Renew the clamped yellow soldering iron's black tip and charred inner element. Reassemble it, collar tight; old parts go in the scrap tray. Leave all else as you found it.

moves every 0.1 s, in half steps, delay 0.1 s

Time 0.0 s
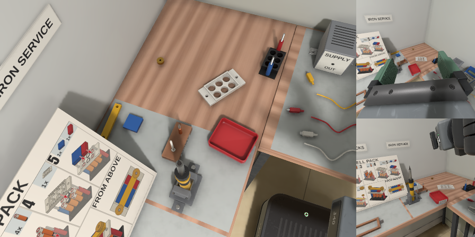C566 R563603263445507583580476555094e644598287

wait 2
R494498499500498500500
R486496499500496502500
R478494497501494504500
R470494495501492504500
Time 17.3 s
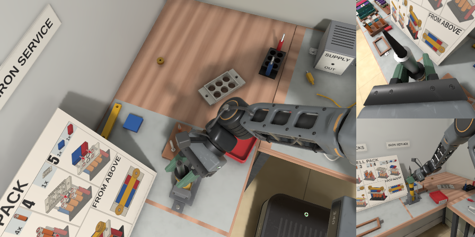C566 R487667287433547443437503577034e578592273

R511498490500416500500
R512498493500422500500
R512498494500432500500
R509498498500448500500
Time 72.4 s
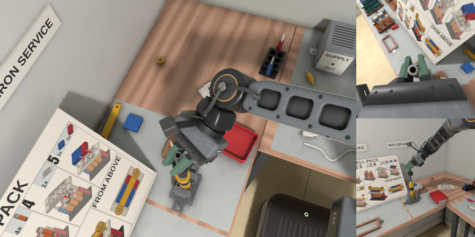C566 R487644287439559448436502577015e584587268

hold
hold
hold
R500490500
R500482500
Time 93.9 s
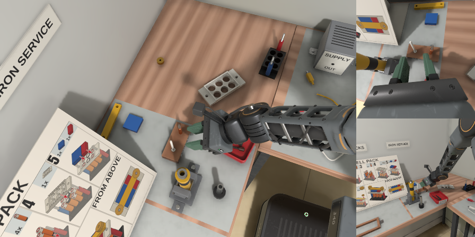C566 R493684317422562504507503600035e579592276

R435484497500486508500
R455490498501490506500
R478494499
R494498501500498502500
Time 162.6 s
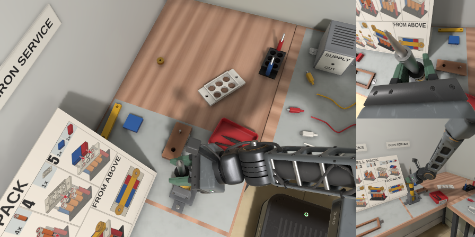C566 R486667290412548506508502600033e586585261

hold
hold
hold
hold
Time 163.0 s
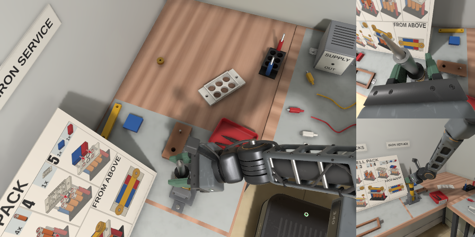C566 R486667291412547503504502600043e586585262

R502502500
R500502498500498498500
R501502496500490498500
R499500496500480500500
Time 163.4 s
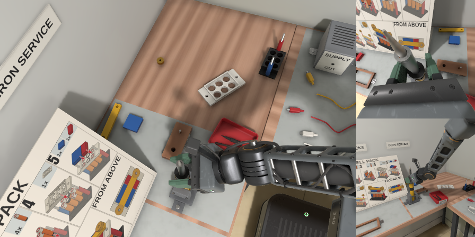C566 R486667290412548503504502600043e586585261

R499500496500464502500
R500498492500450500500
R504502491500444498500
R506502491500446500500
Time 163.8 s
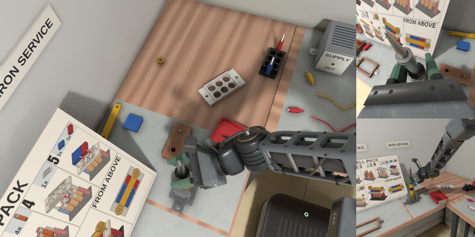C566 R486667289414547482480502598043e583587265

R506502493500456500500
R503500497500468500485
R501500496500482500500
R500500498500490500500
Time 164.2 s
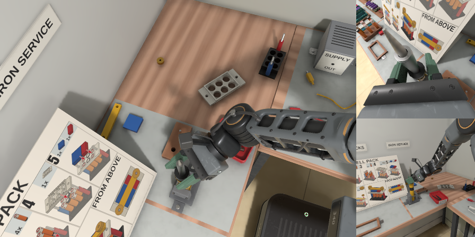C566 R487667287424547455451502587043e579590272

hold
hold
hold
hold
R500498500500510500500
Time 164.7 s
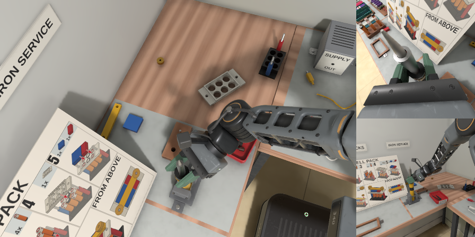C566 R487667287426547452447503585034e578591272

R500498502500522500500
R499498504500530500500
R499498506500532500500
R501498506498534500500
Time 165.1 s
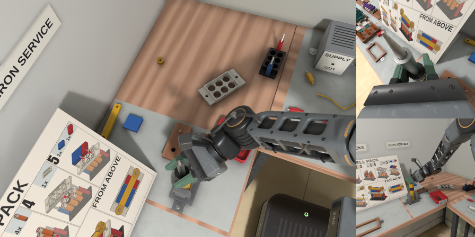C566 R486667288421547462458502591034e580590270

R503498507498534500500
R504498507500534500500
R503498505500532498500
R503500503499522498500
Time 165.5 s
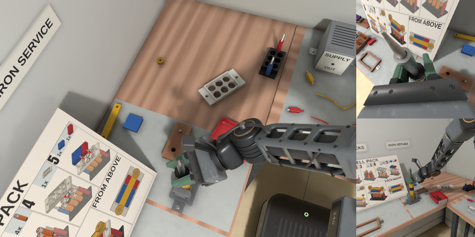C566 R486667289414547479477502597034e583587267

hold
hold
R504500501500506500492
R504500501500508500500
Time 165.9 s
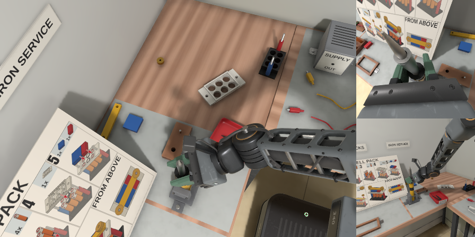C566 R486667289414548483482502598034e584586265

R504500501500510500500
R503500503498514500500
R503500503498516500500
R501500502500518500500
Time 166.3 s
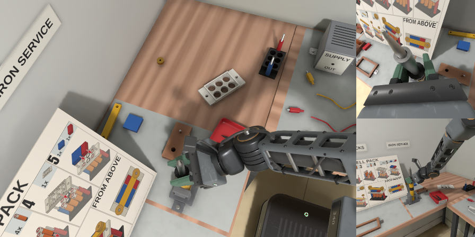C566 R486667289413547487486502599034e584586265

R501500502500518500500
R501500502500518498500
hold
hold
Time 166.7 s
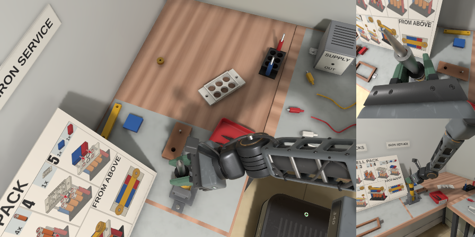C566 R486667290412548495495502600034e585586263

R500500500498506500500
hold
hold
R500500500498506500515
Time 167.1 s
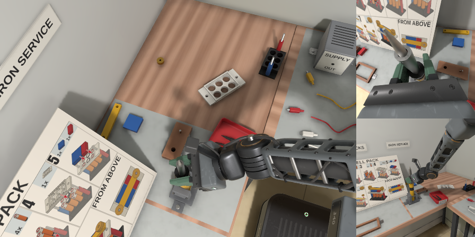C566 R486667290412548495496502600034e585585263

hold
hold
hold
hold
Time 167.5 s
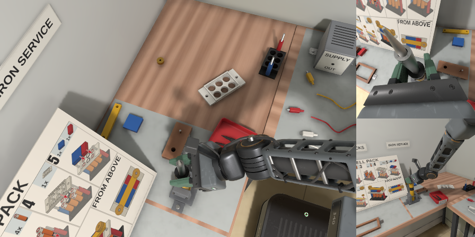C566 R486667290412548496497502600042e585585263

R500500502
R501498502
R514494501
R533488501
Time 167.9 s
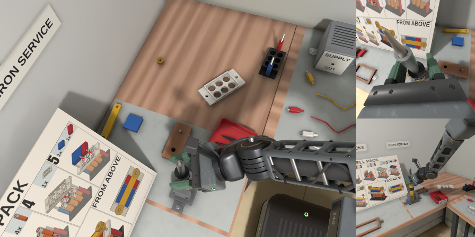C566 R486667290412548497498503600049e585585262

R553474502501500496500
R563462502500498492500
R565452503501496488500
R559450503502496484500
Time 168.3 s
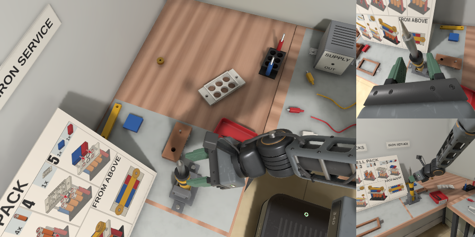C566 R498661290414551496497503600049e595582259

R547458503501498486500
R533472501500500490500
R516486502
hold
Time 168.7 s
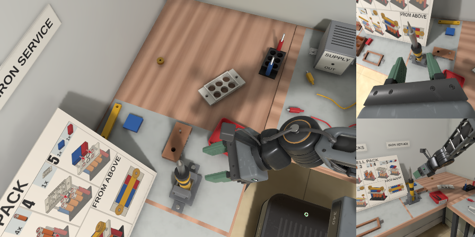C566 R506653291419558496496502600049e606579252

hold
hold
hold
hold
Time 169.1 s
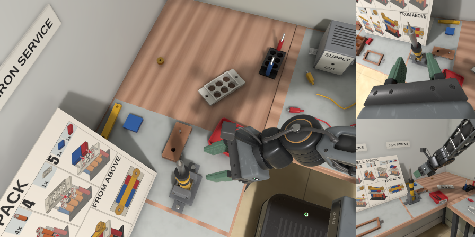C566 R506653291419558496496502600049e607579252

hold
hold
hold
hold
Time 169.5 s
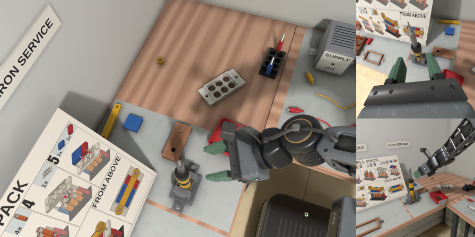C566 R506653291419558496496502600049e607579252

done
